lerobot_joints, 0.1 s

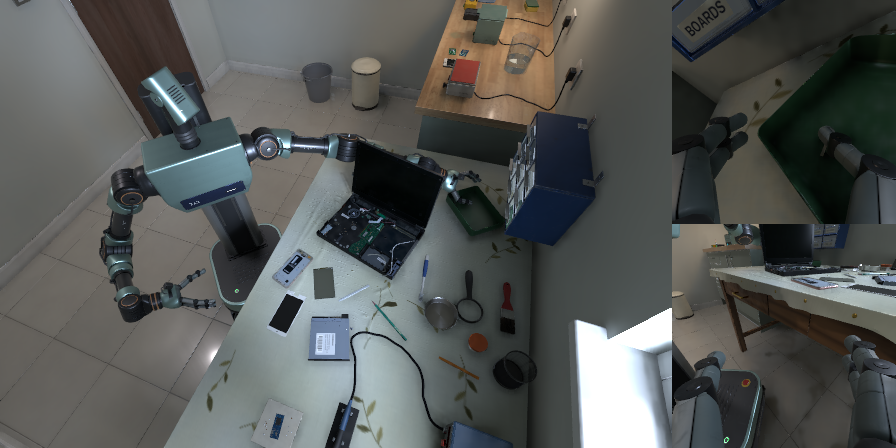R joints -7 35 113 108 -83 11, 368 -144 735, -4 96 -28, 100 6 5, 126, tips 0 -75 146, 12 74 147, -12 74 147. L joints 14 70 45 35 -29 93, 454 944 789, 47 75 -47, 59 -66 -46, 78, tips 0 47 145, 12 -48 146, -12 -48 147. Torso joints 476. Camera 1062 111 1804, -56 21 -80, 42 91 -5
{"right_j1.pos": -7.3, "right_j2.pos": 35.4, "right_j3.pos": 112.8, "right_j4.pos": 107.7, "right_j5.pos": -83.0, "right_j6.pos": 11.0, "right_grip.pos": 100, "right_thumb_x.pos": 0.0, "right_thumb_y.pos": -75.0, "right_thumb_z.pos": 145.5, "right_index_x.pos": 11.5, "right_index_y.pos": 73.7, "right_index_z.pos": 146.7, "right_middle_x.pos": -11.5, "right_middle_y.pos": 73.9, "right_middle_z.pos": 146.7, "left_j1.pos": 14.3, "left_j2.pos": 70.3, "left_j3.pos": 45.3, "left_j4.pos": 35.4, "left_j5.pos": -29.1, "left_j6.pos": 93.4, "left_grip.pos": 62, "left_thumb_x.pos": 0.0, "left_thumb_y.pos": 47.0, "left_thumb_z.pos": 145.2, "left_index_x.pos": 11.5, "left_index_y.pos": -47.8, "left_index_z.pos": 146.3, "left_middle_x.pos": -11.5, "left_middle_y.pos": -48.4, "left_middle_z.pos": 146.8, "t1.pos": 476.3}

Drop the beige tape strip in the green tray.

{"right_j1.pos": -7.2, "right_j2.pos": 35.4, "right_j3.pos": 112.9, "right_j4.pos": 107.6, "right_j5.pos": -83.0, "right_j6.pos": 11.1, "right_grip.pos": 100, "right_thumb_x.pos": 0.0, "right_thumb_y.pos": -74.9, "right_thumb_z.pos": 145.6, "right_index_x.pos": 11.5, "right_index_y.pos": 73.6, "right_index_z.pos": 146.8, "right_middle_x.pos": -11.5, "right_middle_y.pos": 74.1, "right_middle_z.pos": 147.1, "left_j1.pos": 17.1, "left_j2.pos": 69.1, "left_j3.pos": 44.0, "left_j4.pos": 34.3, "left_j5.pos": -29.3, "left_j6.pos": 91.4, "left_grip.pos": 65, "left_thumb_x.pos": 0.0, "left_thumb_y.pos": 50.2, "left_thumb_z.pos": 146.1, "left_index_x.pos": 11.5, "left_index_y.pos": -47.6, "left_index_z.pos": 146.1, "left_middle_x.pos": -11.5, "left_middle_y.pos": -48.4, "left_middle_z.pos": 146.1, "t1.pos": 476.2}
